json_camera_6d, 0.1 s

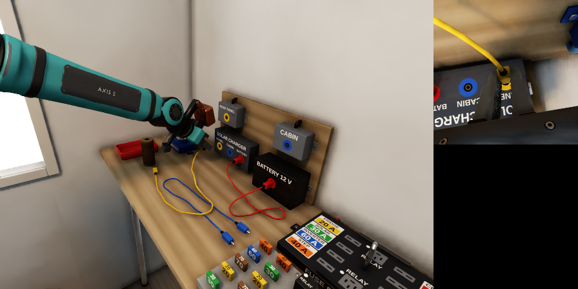R -37 5 856, 49 44 75, -69 -33 64, 13. Camera 436, 3 -90 -43
{"arm": {"position": [-0.037, 0.005, 0.856], "rotation": [-0.530, 0.837, -0.136, -0.689, -0.332, 0.644], "gripper": 0.013}}

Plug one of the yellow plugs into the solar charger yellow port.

{"arm": {"position": [-0.023, 0.007, 0.868], "rotation": [-0.581, 0.810, -0.073, -0.596, -0.363, 0.716], "gripper": 0.000}}
